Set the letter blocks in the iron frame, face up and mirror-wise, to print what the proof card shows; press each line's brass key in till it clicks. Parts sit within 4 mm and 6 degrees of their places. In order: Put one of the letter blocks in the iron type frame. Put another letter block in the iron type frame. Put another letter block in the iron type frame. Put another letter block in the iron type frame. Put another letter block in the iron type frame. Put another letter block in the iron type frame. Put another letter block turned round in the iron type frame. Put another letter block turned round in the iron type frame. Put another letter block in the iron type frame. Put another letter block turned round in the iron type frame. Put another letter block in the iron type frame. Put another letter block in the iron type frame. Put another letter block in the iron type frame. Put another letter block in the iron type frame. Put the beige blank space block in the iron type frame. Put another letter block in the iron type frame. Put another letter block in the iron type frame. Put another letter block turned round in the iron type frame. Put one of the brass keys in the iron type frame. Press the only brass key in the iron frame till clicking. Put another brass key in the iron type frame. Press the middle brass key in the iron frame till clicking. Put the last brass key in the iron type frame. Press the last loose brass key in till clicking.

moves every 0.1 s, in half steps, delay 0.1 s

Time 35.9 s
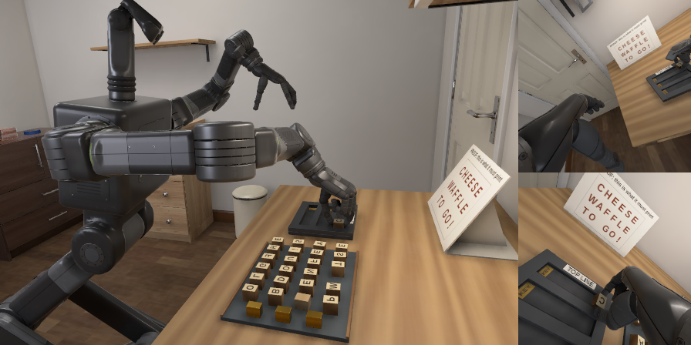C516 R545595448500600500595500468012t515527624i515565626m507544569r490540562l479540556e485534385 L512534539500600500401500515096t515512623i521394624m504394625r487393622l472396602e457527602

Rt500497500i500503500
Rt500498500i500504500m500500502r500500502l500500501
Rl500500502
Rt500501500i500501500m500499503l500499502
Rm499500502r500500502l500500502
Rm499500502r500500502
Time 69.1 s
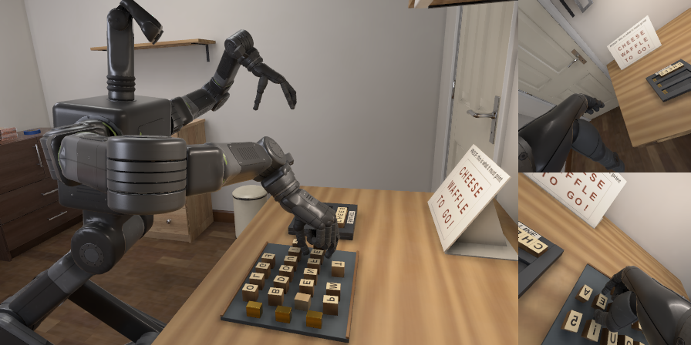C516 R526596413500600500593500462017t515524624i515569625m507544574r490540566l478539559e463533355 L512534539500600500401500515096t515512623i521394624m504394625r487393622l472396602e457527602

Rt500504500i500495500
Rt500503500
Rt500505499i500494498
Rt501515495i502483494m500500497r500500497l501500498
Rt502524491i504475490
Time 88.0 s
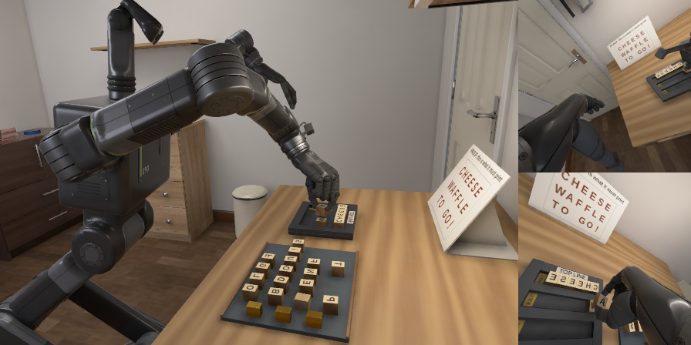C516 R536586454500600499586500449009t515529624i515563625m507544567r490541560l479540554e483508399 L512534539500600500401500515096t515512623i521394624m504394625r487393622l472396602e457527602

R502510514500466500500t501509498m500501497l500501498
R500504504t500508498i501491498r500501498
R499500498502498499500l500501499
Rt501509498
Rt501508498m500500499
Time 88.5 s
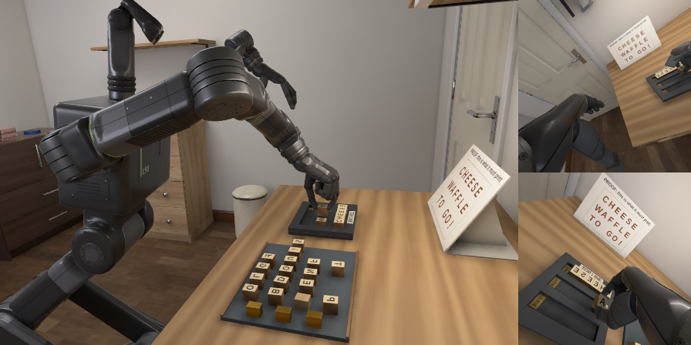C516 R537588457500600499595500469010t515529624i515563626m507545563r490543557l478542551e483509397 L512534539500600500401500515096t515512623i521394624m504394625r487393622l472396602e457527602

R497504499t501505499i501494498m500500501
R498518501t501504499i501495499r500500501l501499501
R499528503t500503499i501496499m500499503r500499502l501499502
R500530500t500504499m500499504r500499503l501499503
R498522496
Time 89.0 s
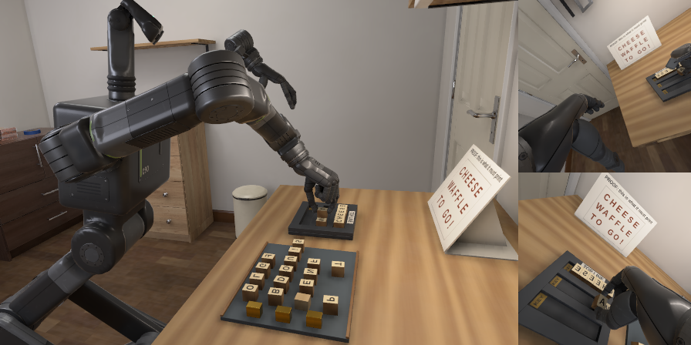C516 R537592457500600500595500468011t515528624i516563626m507544565r490542558l479541553e484512398 L512534539500600500401500515096t515512623i521394624m504394625r487393622l472396602e457527602

R497514493t500506499i500494499
R495506494t500503499i500497499m500500499e502514490
R496502495t500499500i501500500r500500499l500500499
Ri500501500
Rt500498500i500502500
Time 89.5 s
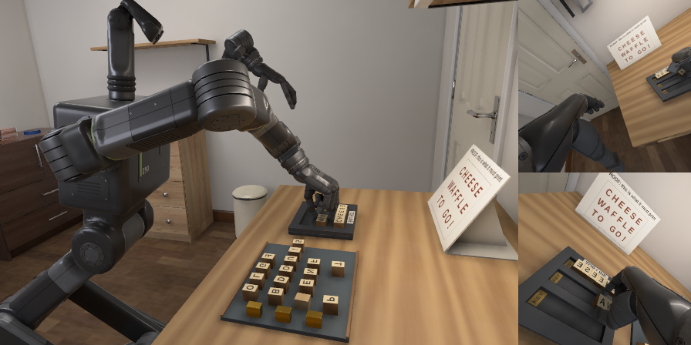C516 R536595456500600500595500468012t515527624i516564626m507544566r490542559l479541554e485514397 L512534539500600500401500515096t515512623i521394624m504394625r487393622l472396602e457527602

Rt500497500i500502500
Rt500497500i500503500
Rt500499500i500504500m500500501r500500501l500500501
R496494497m500500504r500498503l500500502
R496482497
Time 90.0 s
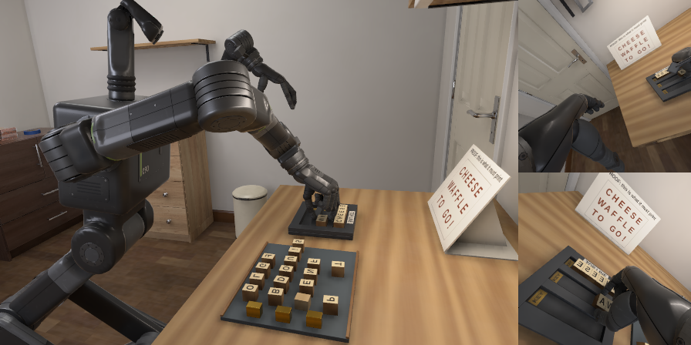C516 R536595456500600500595500468016t515525624i516568626m507544567r490542559l478541554e485514397 L512534539500600500401500515096t515512623i521394624m504394625r487393622l472396602e457527602

R497466495t500499500i499502500r500500502
R493458477500498500500m500500502r500500502l500500502
R486456451m499500502r500500502
R475470414500496500500m499500502
R470484388m500500502r500500502l500500502
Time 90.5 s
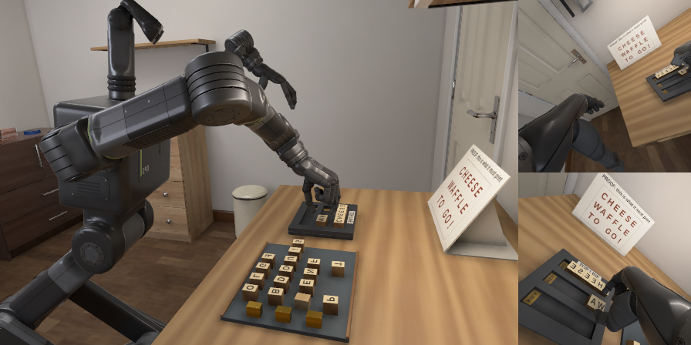C516 R535588451500600500595500469018t515524624i515570626m506543571r490540563l478541557e480509388 L512534539500600500401500515096t515512623i521394624m504394625r487393622l472396602e457527602

R465496373m500500502r500500502
R466498370500498500500m500500502
R466498370r500500501l501499502e421502393
R466500375501496502500e417508402
R468502385r500500501e417512413
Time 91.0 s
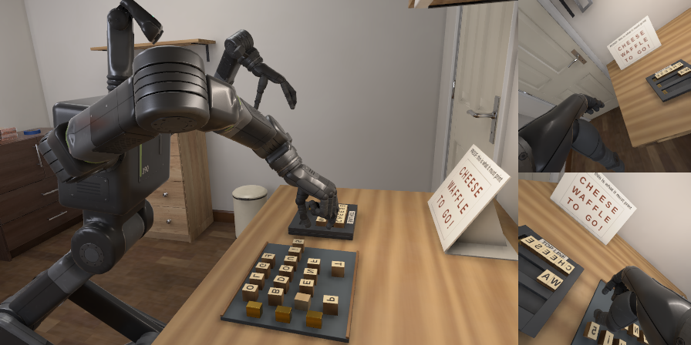C516 R527587422501600500596499471018t515524624i515571626m506543573r490540565l479540559e464510363 L512534539500600500401500515096t515512623i521394624m504394625r487393622l472396602e457527602

R472508403500496500500e428528426
R481514431e450538446
R488520459e472540464
R495514480e487524482
Re495506494
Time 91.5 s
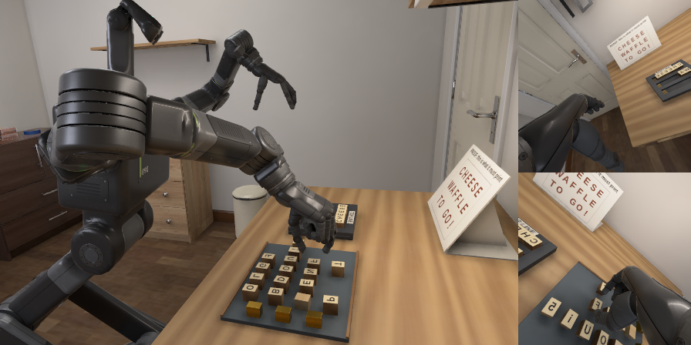C516 R523590405500600500596500473018t515524624i515571626m506543574r490540566l479540560e453517351 L512534539500600500401500515096t515512623i521394624m504394625r487393622l472396602e457527602

hold
hold
hold
hold
R498512501500502500500
R498526501
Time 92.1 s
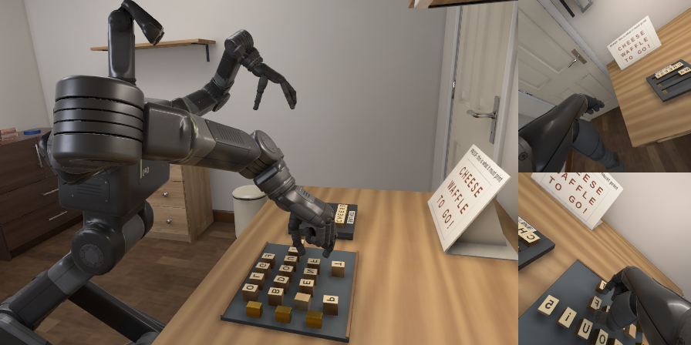C516 R523590404500600500596500473018t515524624i515571626m506543574r490540566l479540560e453517351 L512534539500600500401500515096t515512623i521394624m504394625r487393622l472396602e457527602

R498530501500502500500
R497522499
R497510499
hold
hold
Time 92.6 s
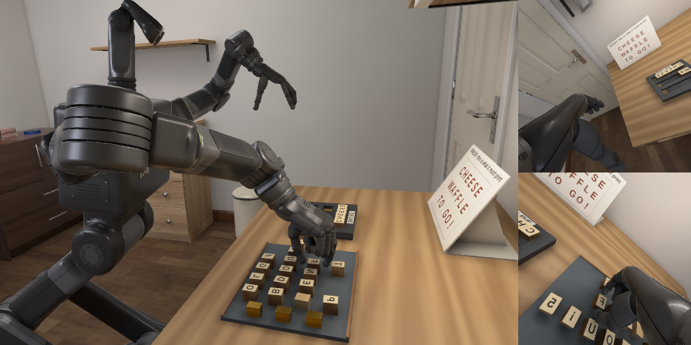C516 R523596404500600500596500472018t515524624i515571626m506543574r490540566l479540560e454519351 L512534539500600500401500515096t515512623i521394624m504394625r487393622l472396602e457527602

R497498499t500502500i500495499
Rt500504500i500493499
Ri500494500
Rt500504500
Rt500499500i501500500
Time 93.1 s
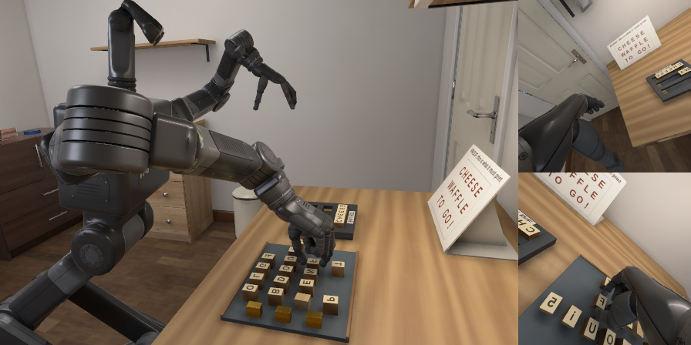C516 R523596404500600500596500472012t515527624i515565626m506543574r490540566l479540560e454519351 L512534539500600500401500515096t515512623i521394624m504394625r487393622l472396602e457527602

Rt501512497i502488496m500500499r500500498l500500498
R497496499t502523492i504477491m500500497r500500497
R499484498t503526491i504475490l500500497
R498468501m500500497r500500497
R501450513500502500500i503477491m500500497r500500497l501500498
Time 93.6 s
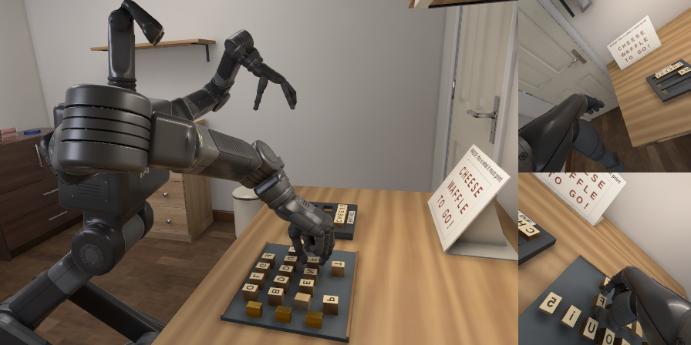C516 R523594404500600500596500472008t515530624i517562625m506543571r490540563l479540557e454519351 L512534539500600500401500515096t515512623i521394624m504394625r487393622l472396602e457527602

R505444531t503522492i502478491m500500497l501501498
R516454563t503521493i502480492m500500497r500500497l501501498
R523474591500502500500t502518494i503483494m500500497l500500498e568468570
R528490613t502516495i503485495m500500497r500500497l500500498
R531496618500502500500t501514496i502486496m500500497l500500498
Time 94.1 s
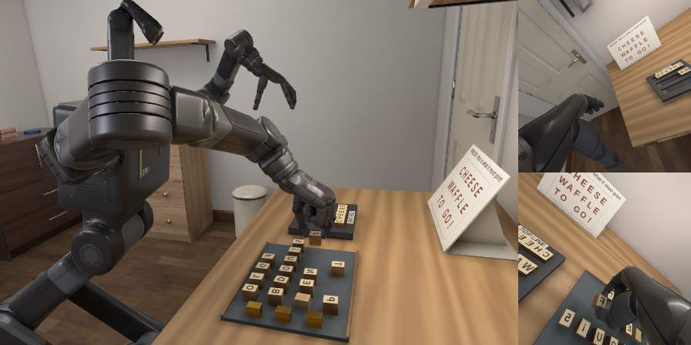C516 R527585420500600500596500471009t515529624i516563625m506543566r491540559l479540554e464511362 L512534539500600500401500515096t515512623i521394624m504394625r487393622l472396602e457527602

R529500619t501513496i501487496r499501498l500500498
R530498621t501512497i501488496m500501498l500501498
R529498619502502499500t501511497i502489496
R530498616t501510498i502489497m500501499r500501499
R525500605t501512497i502489497l500501499
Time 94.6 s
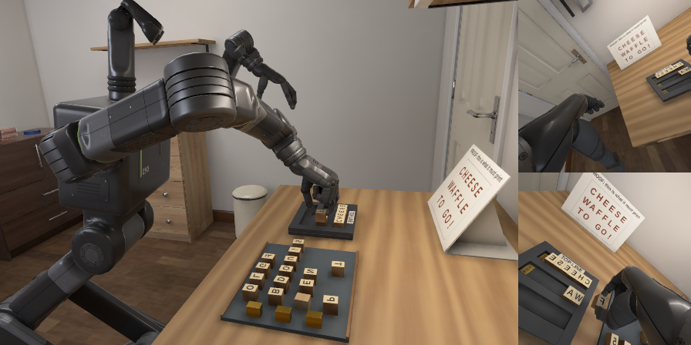C516 R534585445500600500595500469010t515529624i515563625m506544563r490541557l478541552e478511381 L512534539500600500401500515096t515512623i521394624m504394625r487393622l472396602e457527602

R521504587499502498500t501515496i502486496r500502499
R514510562i502485495e523508569
R509514538
R503508516t501514496i502486496
Rt501513496i502487496
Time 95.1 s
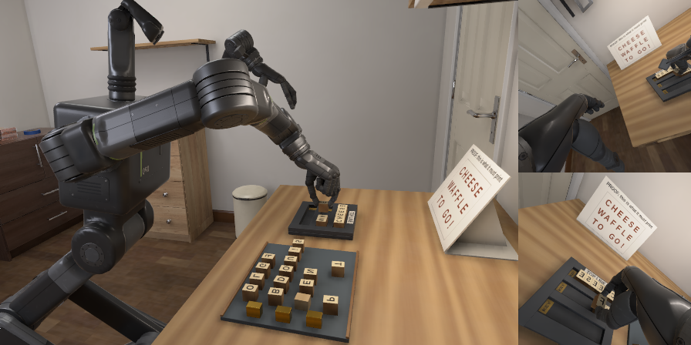C516 R538588462500600499595500468009t515529624i515563625m507545563r490543556l478542551e485514400 L512534539500600500401500515096t515512623i521394624m504394625r487393622l472396602e457527602

R499498498502500499500t501512497
Ri502488496
Rt501511497i502488497
R497504499i502489497
R499518498
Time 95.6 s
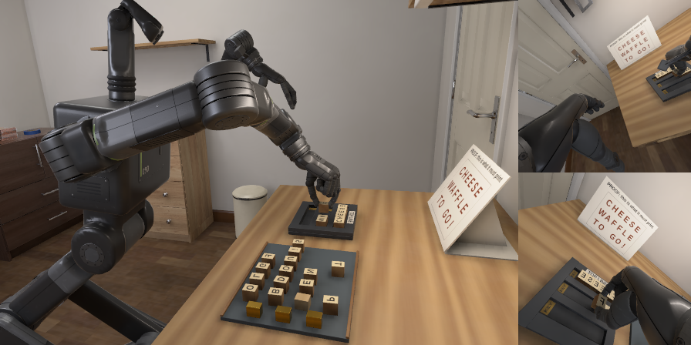C516 R538588462500600500595500468010t515529624i515563625m507545563r490543556l478542551e485514399 L512534539500600500401500515096t515512623i521394624m504394625r487393622l472396602e457527602

R498528496t501510498
R498528496i501490497
R498520496t501509498
R495514494i501491498
R495508494t501505499i501496499
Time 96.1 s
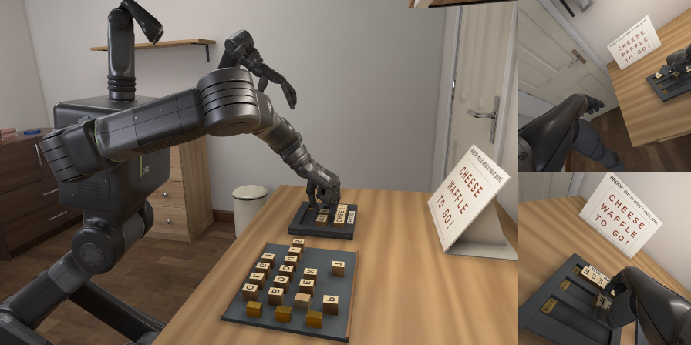C516 R538594461500600500595500468010t515529624i515563625m507545563r490543556l478542551e486517400 L512534539500600500401500515096t515512623i521394624m504394625r487393622l472396602e457527602

R495502494t500501500i501500500
Rt500499500i500501500
Rt500498500i500501500
R497498499t500497500i500502500
Rt500497500i500502500
hold
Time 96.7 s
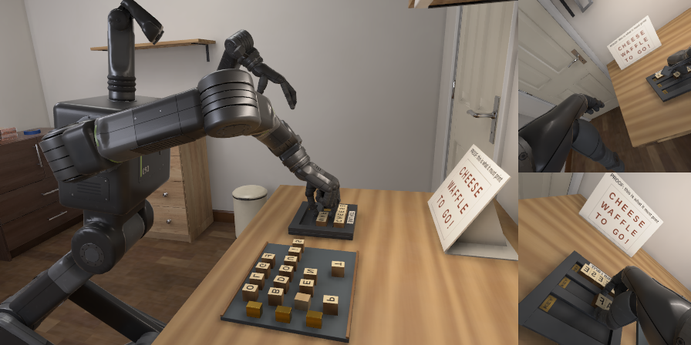C516 R538595461500600500595500468014t515526624i516566626m507545563r490543556l478542551e486518399 L512534539500600500401500515096t515512623i521394624m504394625r487393622l472396602e457527602

R497496499i500502500m500499505r500498503l500499501
R497486499m500499506r500498506l501498505
R497474499t500499500i499502500m500500507r500498506l500498504
R496462495m500500503r500500503l501498506
R490458489500502500500m500500502r500500502
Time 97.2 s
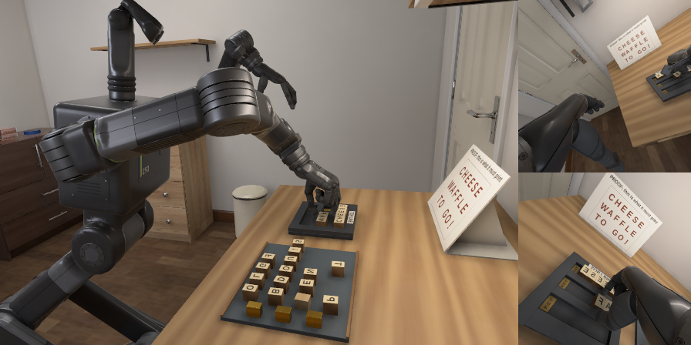C516 R538592461500600500595500468017t515524624i515569626m507544569r490540562l478540555e486516399 L512534539500600500401500515096t515512623i521394624m504394625r487393622l472396602e457527602

R476462467500518500500m500500502r500500502l501499504
R459472446500536500500
R442486423501560502500m500500502r500500502
R434492411500580500500m500500502r500500502
R427498406498598501500m500500502e490488487
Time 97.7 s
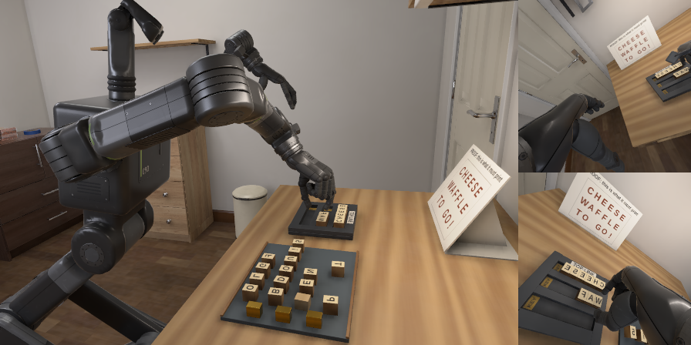C516 R530586450500600501583500445017t515524624i515570626m507543572r490540565l479539559e482511393 L512534539500600500401500515096t515512623i521394624m504394625r487393622l472396602e457527602

R427500406498610501500m500500502e494496487
R427500406499616503500e492494484 Le500502500
R429498405499618503500e486484480
R431498409499618503500e483484473
R436498415498618501500e482496462
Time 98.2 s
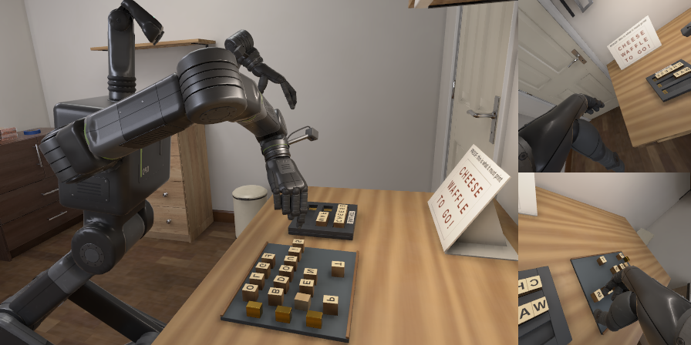C516 R515586431500600501520501402017t515524624i515570626m507543574r490540566l479539560e481509389 L512534539500600500401500515096t515512623i521394624m504394625r487393622l472396602e457527602

R445504429498618501500e487514458
R457508441499618503500e486518456
R466508456501618502500
R472508464501618502500
R480508476500618500500
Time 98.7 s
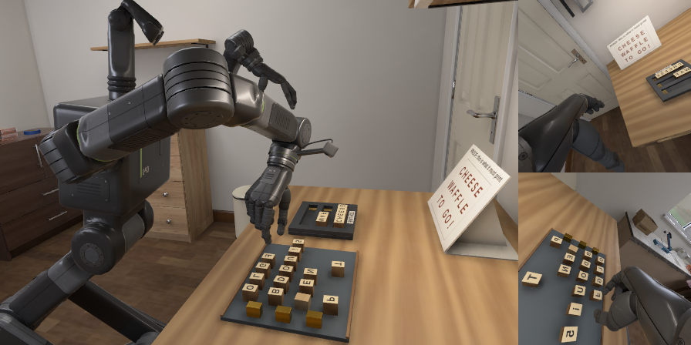C516 R503587415500600500427500432017t515524624i515570626m507543574r490540566l479539560e476512378 L512534539500600500401500515096t515512623i521394624m504394625r487393622l472396602e457527602

R489508485500616500500
R493510490500608500500
R495508494501598502500
R495508494501578502500
R495506494500560500500
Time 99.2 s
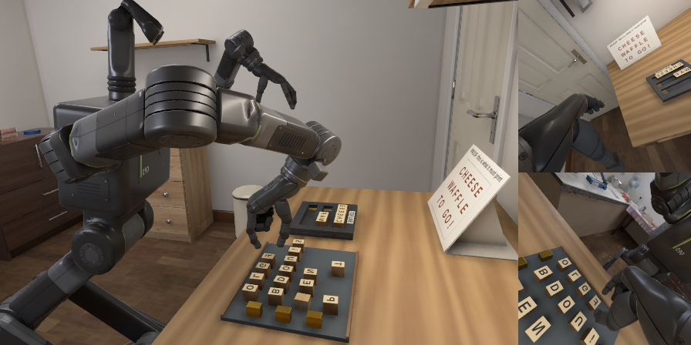C516 R501589412500600500401500512017t515524624i515570626m507543574r490540566l479539560e470516367 L512534539500600500401500515096t515512623i521394624m504394625r487393622l472396602e457527602

R496504495502532499500
R496500497502514499500
hold
hold
R497514499499502498500
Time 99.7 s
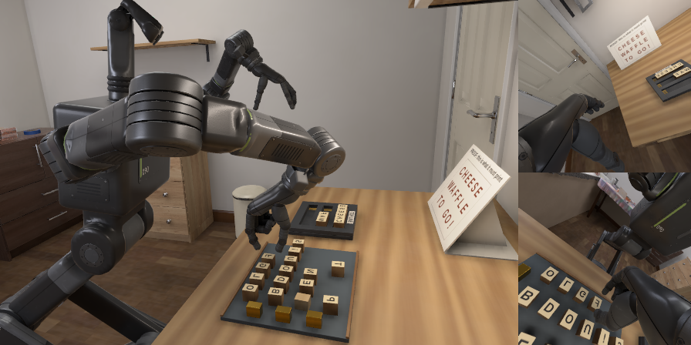C516 R500590412500600500405500532017t515524624i515570626m507543574r490540566l479539560e468517364 L512534539500600500401500515096t515512623i521394624m504394625r487393622l472396602e457527602

R496526500
R496532500500504500500
R497522499t500503500i500496500
R499512498t500505500i500494500
Rt500505500
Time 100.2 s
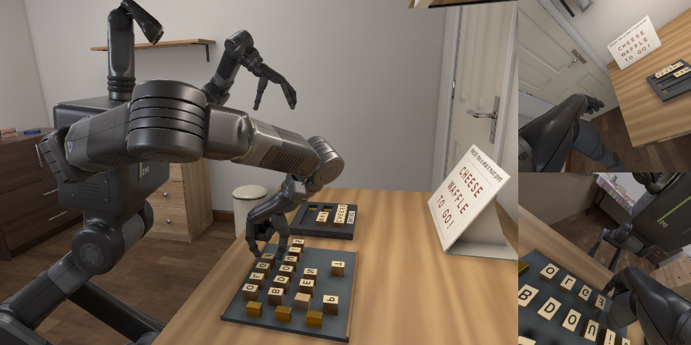C516 R500596412500600500406500534015t515525624i515568626m507543574r490540566l479539560e469520364 L512534539500600500401500515096t515512623i521394624m504394625r487393622l472396602e457527602

Ri501495499
R497496499t501509498i502489497m500500498r500500498l500501498
R497484499t501513496i502486495m500500497r500500497l501500497
R500470500500496500500i501489497m500500497l501500497
R506452508500482500500t501512497m500500497r500500497l501500497
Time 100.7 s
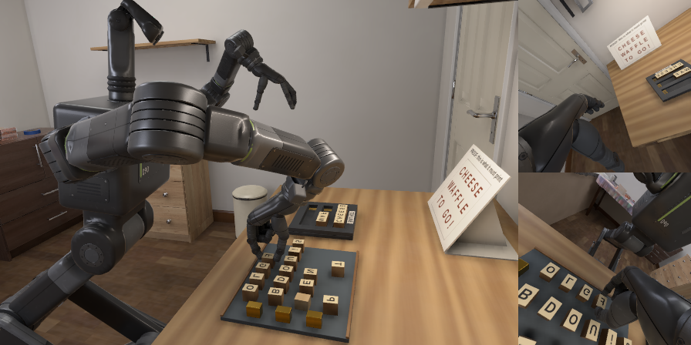C516 R500595412500600500406500534009t515529624i515563625m507543572r490540564l479539558e469520364 L512534539500600500401500515096t515512623i521394624m504394625r487393622l472396602e457527602

R511446519500462500500t501513497i502489497m500500497r500500497
R521456532499438498500t501512497i502488496m500500497l500500498
R525476539499420498500t501511497i502489497m500500497r500500497l500500498
R530490546500402500500t501509498i501490498m500500497l500500498e551492586
R530494546500390500500t501508498i501491498m500500497r500501497l500501498e548488593
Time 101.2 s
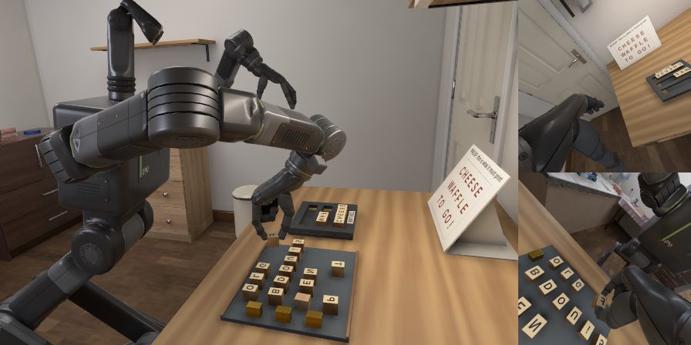C516 R504586417501600500400501500009t515529624i515563625m507544568r490540560l479539554e474516373 L512534539500600500401500515096t515512623i521394624m504394625r487393622l472396602e457527602

R533496547500386500500t501507498i501492498m500500497e538476595
R533496547499384498500t501505499i501494498m500501498l500501499e526468589
R534498550497382499500t500504499i501495499m499501500r499501500l500501500e520472581
R537498556499384498500t500503499i500497499m499500502r499501502l500501501e513480567
R546498567500384500500t500504499i500496499m500500503l500500502e511486561
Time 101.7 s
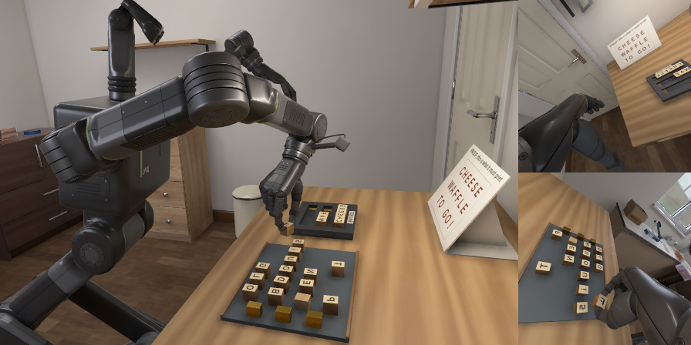C516 R512585428500600500438500421010t515528624i515563625m507544564r490541557l479540552e482511393 L512534539500600500401500515096t515512623i521394624m504394625r487393622l472396602e457527602

R554498578500382500500m500500503r500500502e509490558
R560498587500384500500t500507499i501494499
R565498591500382500500t500508498i501492498m500500499r500500499l501500500
R566498595502382499500m500500498r500501498l501501499
R566498595501384497500l500501498
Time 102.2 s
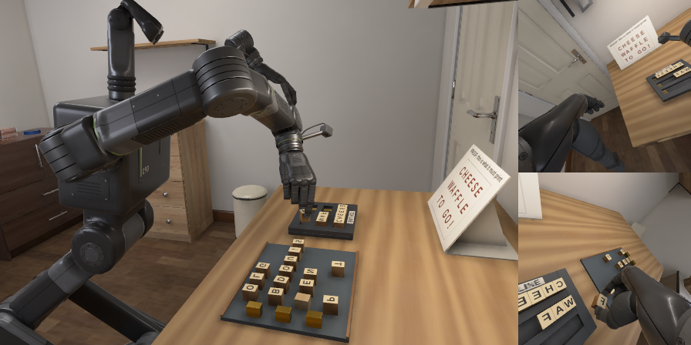C516 R527585448499600499535500406010t515529624i515564626m507544567r490542559l478541554e485509407 L512534539500600500401500515096t515512623i521394624m504394625r487393622l472396602e457527602

R559502585501392497500t501506499i501493498l500500499
R550506569502402499500
R535510547504420498500m500500501r500500501l501499501
R522512529504442498500i501495499
R509510514504466498500t500506499
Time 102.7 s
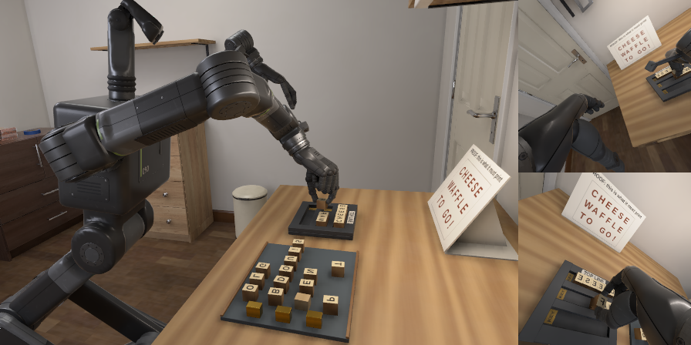C516 R539587465500600499591500459010t515528624i515563625m507544566r490542558l479541553e486511407 L512534539500600500401500515096t515512623i521394624m504394625r487393622l472396602e457527602

Rt500505499m500500501r500499501l500500501
hold
Rt500504499i500496499m500500502r500499502l500500501
Rt500503499i500497499m500500502l501500502
R498504496t500502499m500500503r500500502l501499502
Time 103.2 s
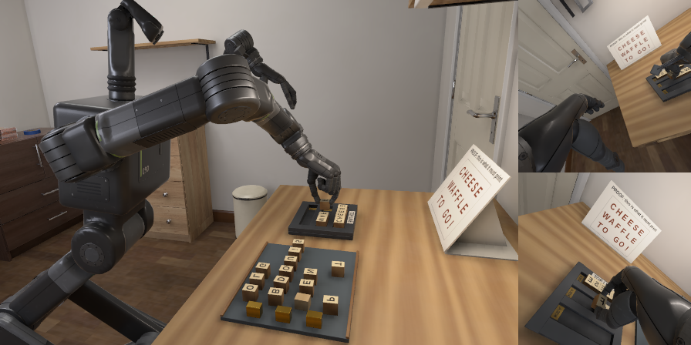C516 R540588467500600500595500469010t515528624i515564626m507544567r490541560l478540554e486512405 L512534539500600500401500515096t515512623i521394624m504394625r487393622l472396602e457527602

R498518496500502500500m500500503r500500502
R498526496t501506499i501494499
R499528498t501510498i501490498m500500499r500500499l500501499
R498522496t501513497i502488497m500500497r500500497l500500498
R495516494t501511498i502489497
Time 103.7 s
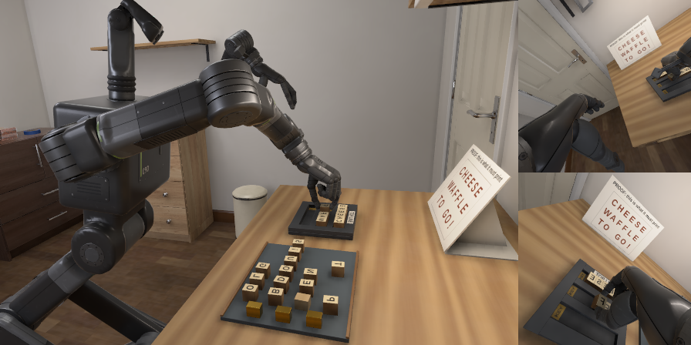C516 R540593466500600500595500468010t515529624i515563626m507544570r490541562l479540556e487515406 L512534539500600500401500515096t515512623i521394624m504394625r487393622l472396602e457527602

R495508494t501505499i501495499m500500499r500500499
R496500495t500499500i499500500m500500502r500500502l500500501
Rt500499500i500501500r500500502
Rt500498500i500502500
Rt500498500i500502500r500500501
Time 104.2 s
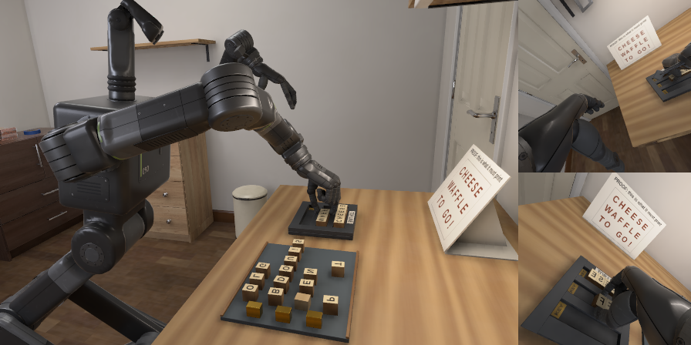C516 R539595466500600500595500468011t516528625i515565626m507544569r490541561l478540555e487515406 L512534539500600500401500515096t515512623i521394624m504394625r487393622l472396602e457527602

Rt500497500i500503500
Ri500503500l501500501
R497498499m500500502r500500502l500500502
R497496499i500501499
R497484499r500500502l500500502
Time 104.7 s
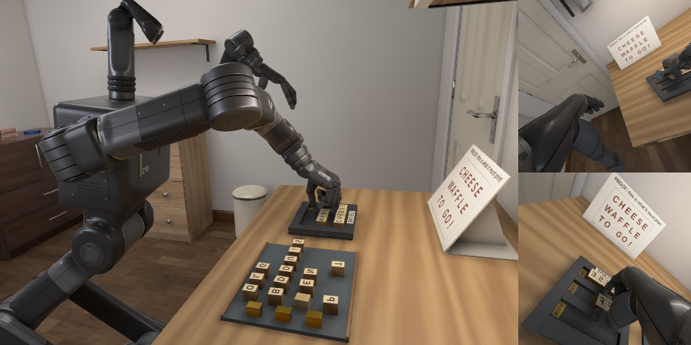C516 R539595466500600500595500468016t515525624i515568626m507544571r490541563l478540557e487515406 L512534539500600500401500515096t515512623i521394624m504394625r487393622l472396602e457527602

R496468495t500499500i500502500m499500502r500500502
R486458480
R474458459l500500501
R457470432500498500500m500500501
R445484411i499500500m500500501
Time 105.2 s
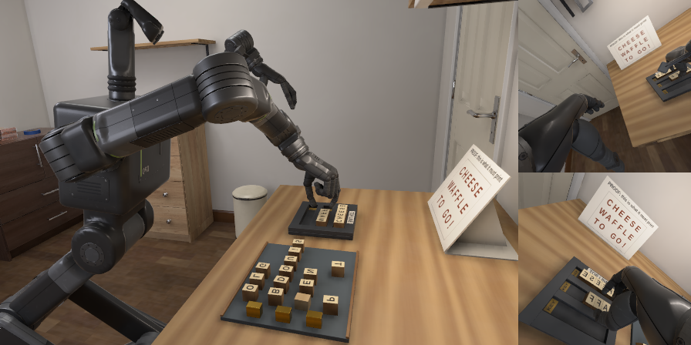C516 R535587459500600500595500468018t515524624i516570626m506544573r490541565l478539559e484510398 L512534539500600500401500515096t515512623i521394624m504394625r487393622l472396602e457527602

R434496396r500499501
R432498393500498500500
R433498394
R432498393e434488401
R433498394499498503500
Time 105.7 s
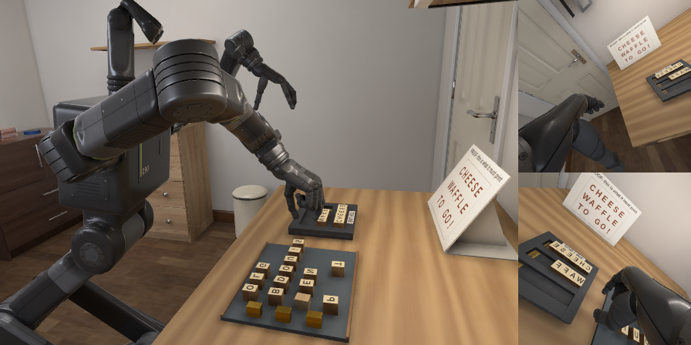C516 R520587436501600500595499470018t515524624i515571626m506544574r490540566l478539559e472507374 L512534539500600500401500515096t515512623i521394624m504394625r487393622l472396602e457527602

R432498393
R432500393501496502500
R432500393e393536393
R432500393500498500500e380554395
R433500394498498501500e368568402
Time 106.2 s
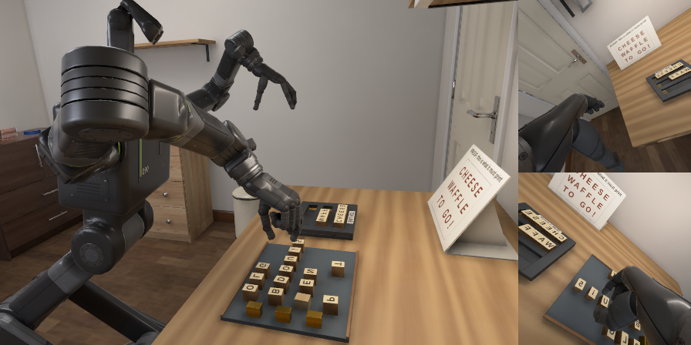C516 R505587411500600501596500472018t515524624i515571626m506544574r490540566l478539559e448512350 L512534539500600500401500515096t515512623i521394624m504394625r487393622l472396602e457527602

R440504404e373576422
R450508422e386576441
R466514445500498500500e418560466
R478520466e450544482
R491514485
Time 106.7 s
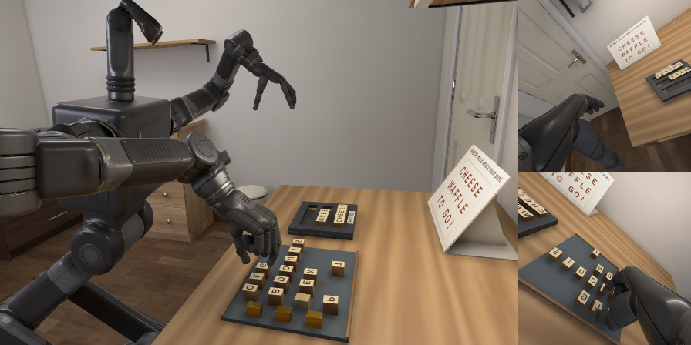C516 R495589394500600501596500473018t515524624i515571626m506544574r490540566l478539559e425527337 L512534539500600500401500515096t515512623i521394624m504394625r487393622l472396602e457527602

hold
hold
hold
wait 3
R501500502
hold
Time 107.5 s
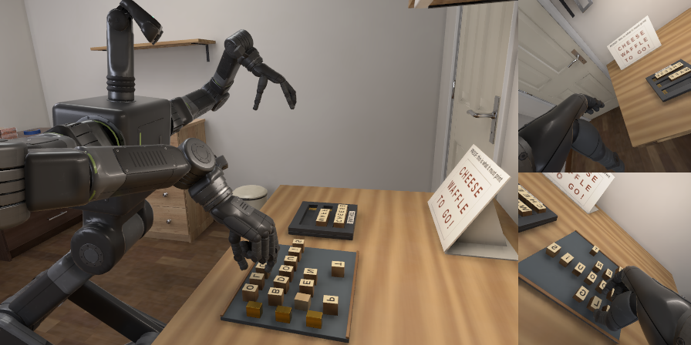C516 R494590394500600500596500473018t515524624i515571626m506544574r490540566l478539559e424528337 L512534539500600500401500515096t515512623i521394624m504394625r487393622l472396602e457527602

hold
hold
R499512498
R497524499500502500500
R497530499
R498522501
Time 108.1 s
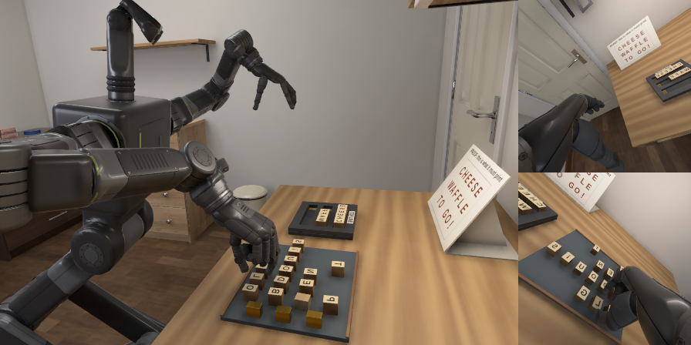C516 R494593394500600500596500473018t515524624i515571626m506544574r490540566l478539559e425529337 L512534539500600500401500515096t515512623i521394624m504394625r487393622l472396602e457527602

R500512500
hold
hold
Rt499503500i500495500
Rt499505500i500493500
